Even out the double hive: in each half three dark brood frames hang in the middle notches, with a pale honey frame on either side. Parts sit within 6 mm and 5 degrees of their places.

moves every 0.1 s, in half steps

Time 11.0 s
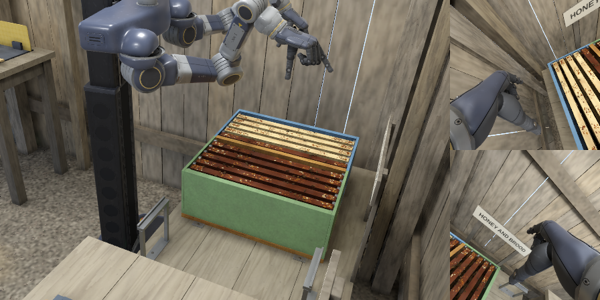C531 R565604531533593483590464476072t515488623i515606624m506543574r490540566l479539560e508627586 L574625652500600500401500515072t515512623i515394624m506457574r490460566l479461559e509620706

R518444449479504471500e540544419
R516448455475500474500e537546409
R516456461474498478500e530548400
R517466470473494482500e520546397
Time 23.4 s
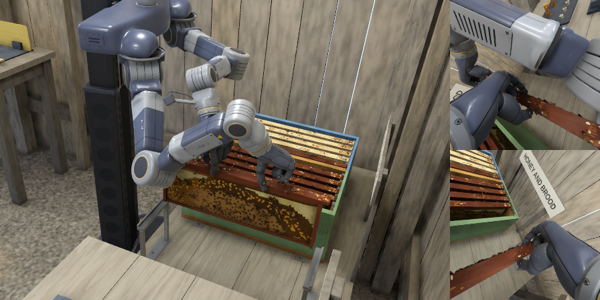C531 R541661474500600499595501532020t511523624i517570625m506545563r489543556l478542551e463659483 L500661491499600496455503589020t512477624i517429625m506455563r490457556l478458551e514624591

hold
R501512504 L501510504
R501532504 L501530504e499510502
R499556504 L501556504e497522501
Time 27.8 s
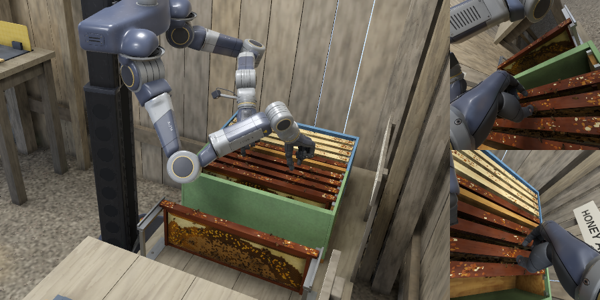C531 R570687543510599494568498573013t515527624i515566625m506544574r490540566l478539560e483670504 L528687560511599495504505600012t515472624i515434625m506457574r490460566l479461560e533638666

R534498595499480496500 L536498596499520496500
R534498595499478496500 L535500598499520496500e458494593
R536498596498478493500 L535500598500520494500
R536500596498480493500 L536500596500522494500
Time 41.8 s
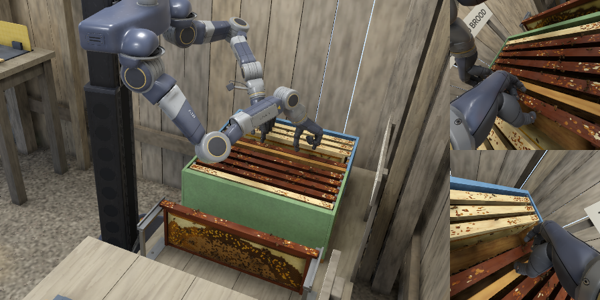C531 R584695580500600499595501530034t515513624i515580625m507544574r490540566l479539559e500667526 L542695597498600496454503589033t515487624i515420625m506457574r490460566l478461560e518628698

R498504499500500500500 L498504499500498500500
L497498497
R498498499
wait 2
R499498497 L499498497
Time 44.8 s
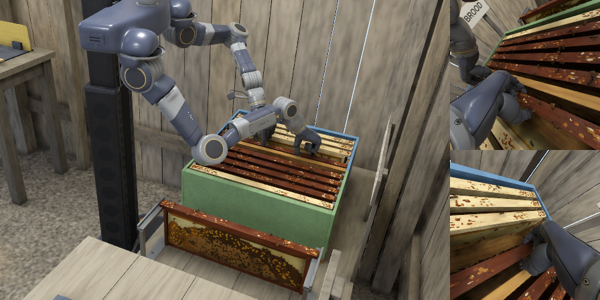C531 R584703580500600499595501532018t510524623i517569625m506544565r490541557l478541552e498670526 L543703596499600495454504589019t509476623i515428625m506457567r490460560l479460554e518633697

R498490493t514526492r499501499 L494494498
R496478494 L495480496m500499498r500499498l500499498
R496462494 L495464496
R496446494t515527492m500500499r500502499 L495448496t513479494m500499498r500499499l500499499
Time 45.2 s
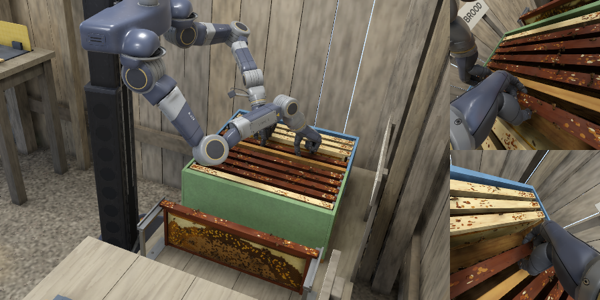C531 R584700579499600499595501532019t510523623i517569625m506545564r490542556l478542551e498669526 L543700596498600496455503589019t510476623i517429625m506456564r490459557l478459552e518630696

R499430497 L496434499e505458504
R500416500 L498416499e505446504
R500400500t516528491i501477492 L500404500t514478494r499499499e502440505
R500394500e523472502 L498400499e499440504
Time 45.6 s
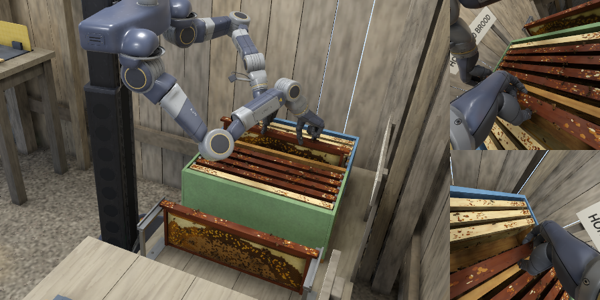C531 R584684579499600499595501532019t511523624i517569625m506545563r490543556l478542551e504663525 L543683596498600496455503589019t510477623i517429625m506455563r490458556l478458551e519619698

R498396499e536450500 L496402499t516478494e497446503
R498406499t518529491i502478493e537446496 L496410501e495454502
R500414500e531450503 L498418499e496458501
R499422502e527456508 L497424501e494464500
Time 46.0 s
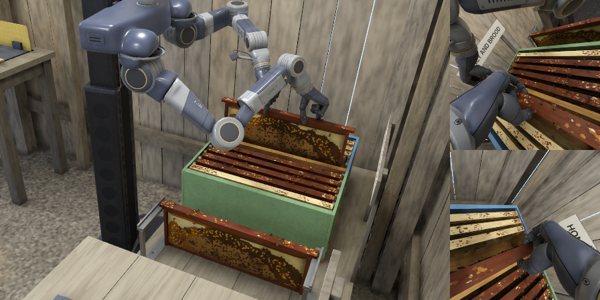C531 R584664579499600499595501532020t511522624i517569625m506545563r490543556l478542551e511653525 L543664596498600496455503589020t511477623i517429625m506455563r490457556l478458551e518609698

R504426512e529452515 L502430511t517477493e489472507
R508434524 L508440524e482484515
R515460540 L515464540e474498525
R519492547 L518494549e470514530
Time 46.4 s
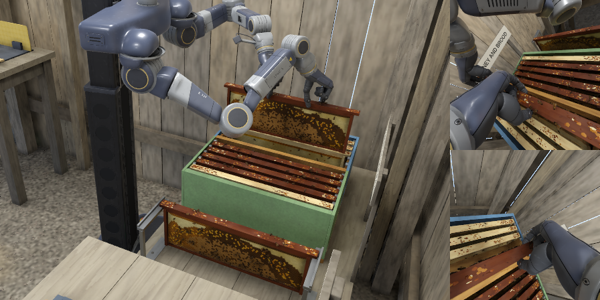C531 R586652585499600499595501532020t511523624i517569625m506545563r490543556l478542551e516644530 L546652601498600496456503590020t512477623i517429625m506455563r490457556l478458551e513605702

R515512535 L512514536t517477493i500522493e480518520
R507518515 L505520517e490510511
R500512500 L499512502
R498500495
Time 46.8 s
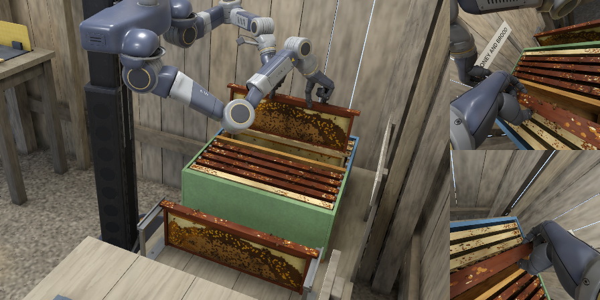C531 R588656590499600499595501532020t511523624i517569625m506545563r490543556l478542551e517644534 L548656607498600496456503590020t511477623i516429625m506455563r490457556l478458551e510609705

hold
hold
R498510499 L497510501
R497528497 L498526499
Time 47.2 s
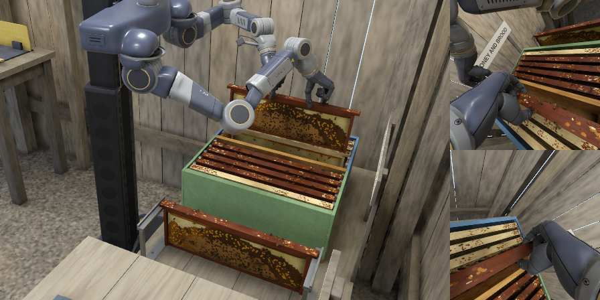C531 R588656590500600499595501532020t511523624i517569625m506545563r490543556l478542551e516645534 L548656606498600496456503590020t511477623i516429625m506455563r490457556l478458551e510609705

R497542497 L496542499
R497552497 L497554497
R497570497 L496570499e504532499
R496582499 L496582499
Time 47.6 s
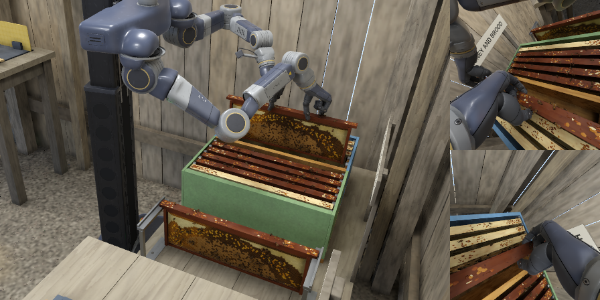C531 R588670590499600499595501532019t511523624i517569625m506545563r490543556l478542551e513652532 L548669606498600496456502590020t511477623i516429625m506455563r490457556l478458551e511616705

R498588499 L496590501e501544498
R499590497 L496590499e501546496
R498578495 L498580499i501521494e502540494
R497564497 L496566499e499536496
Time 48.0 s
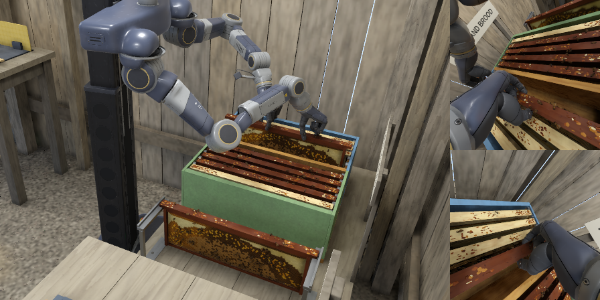C531 R588690590499600499595501532019t511523624i517569625m506545563r490543556l478542551e507661532 L548689606498600496456503590020t511477623i516429625m506455563r490457556l478458551e511626704

R499546497 L496548501e499526496
R496532499 L496532501e499520496
R498522499 L498526499e499520496
R499520497 L496522499e499516497
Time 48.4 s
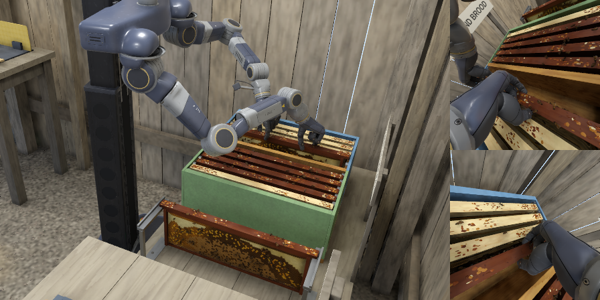C531 R588699590499600499595501532019t511523624i517569625m506545563r490543556l478542551e504664532 L548699606498600496456503590020t511477623i516429625m506455563r490457556l478458551e511631703

R499518497 L496520499e499514497
R499514497 L497516501e499512497
R497506497 L497508501e499510497
Le498508499
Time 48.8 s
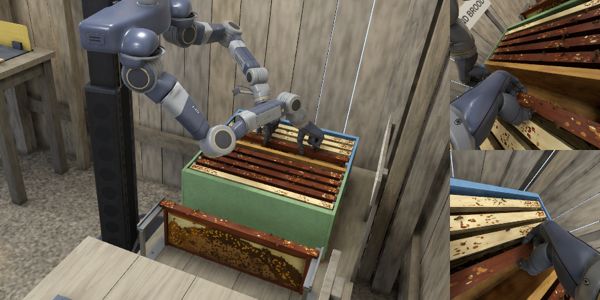C531 R588703590500600499595501532019t511523624i517569625m506545563r490543556l478542551e503665533 L548702606498600496456503590020t511477623i516429625m506455563r490457556l478458551e511633703

R499500497
hold
R499502497t513522494i500481494 L498504499t513482496i501516496
R499500497t505507499i499494499 L498502499t505494499i500506499
Rt500499500i500501500 Lt500501500i500499500
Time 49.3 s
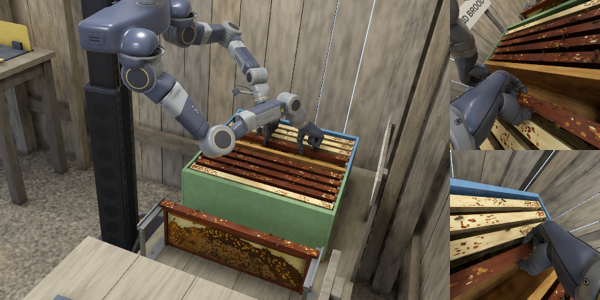C531 R588703590500600499595500532020t511522624i517569625m506545563r490543556l478542551e504665533 L548702606498600496456503590020t511477623i516428625m506455563r490457556l478458551e511633703

R499498497t500498500i500502500 L498500499t501502500i500498500
Rt501498500i500503500 L498498499t501504500i499497500
R496494499t502497500i500504500 L498494499t502504500i500497500
R496488501t504494500i499507500m500499505r500498504l500499504 L498488499
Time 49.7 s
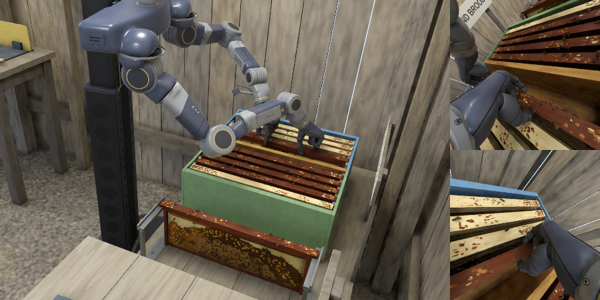C531 R588702590499600499595501530026t510519624i518573625m506545563r490543556l478542551e504665533 L548702606498600496454503589026t511481623i516424625m506455563r490457556l478458551e511634703

R498476499t505495500i498507500m500498507l500499503 L498476499t501502500i500498500e504484501
R497462501500498500500t504505500i498497500m500499510r500498509l501498508 L497464501t504497501i499503500m500501512r500502510l501503508e506472502
R499454508499490497500t501512500i498489500 L501456509501510496500t504494501i499510500
R505456517497480497500i499488500m500501504r500499505 L503456516502520494500t503495501i500504500m500500508
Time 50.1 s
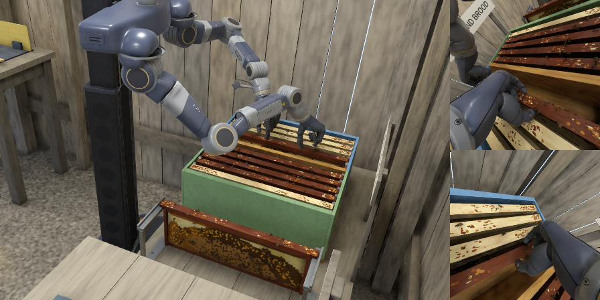C531 R589695590500600499594500533022t515521624i515573625m506543573r490541564l479539559e506663533 L548695607499600497457503590023t514480624i515427625m507457572r490460564l479461558e511628704

R507468522495472496500t500506499i500495499m500501501r500500501l500500501 L505468521503528492500t502484497i501514497m500499500r501500500l500499500
R508478524495468496500t500500501i500497500r500500501 L508480524501532492500t500497500i499504500m500500501r500500501l500499501
R508488526496466494500t501503500i501494499r500500499 L508488526501534492500t499499501l500500501
R508492526496466494500t501513497i502484496m500500498r500500498l501500498 L506494525501534492500t500495499i501505499m499500500r499500500l501500500
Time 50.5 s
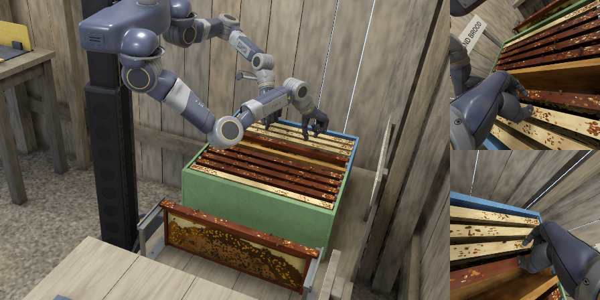C531 R591690596504600495584499554014t515526624i515566625m506544574r490540566l478539560e509658535 L550690613505600497479504598012t515473624i515434625m507457574r490460566l478461559e507627707

R508494526496468494500t500503499i500497499m500500501r500500501l501500500 L506496525500534489500t500500501i500499500m499500500r500500501l501500500e488518504
R508498526496468492500t500497501i499506502m500500501r500500501 L508498526500534489500r501500500
R508500524496468492500l500500501 L508500526500532489500t500504501m500500501
R506502525496466492500 L506502525499532491500
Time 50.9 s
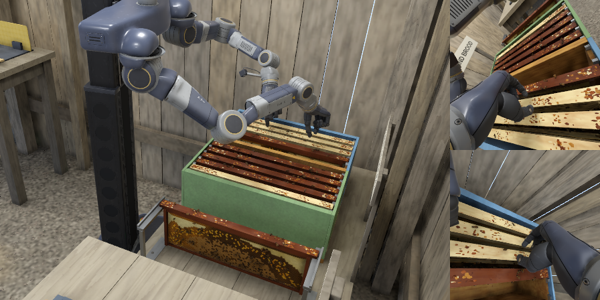C531 R594690602510599494568498573011t515529624i515565625m506544574r490540566l479539560e512655538 L552690619511599494504505600012t515472625i515434625m506457574r491460566l479461559e504631708

R506502525499466491500t500499500 L508504526499534491500r499500500
R506504524499468491500 L508506526499534491500
R505510521499472491500 L506510525499530491500e501510496
R506514519499474491500 L503514520498526493500
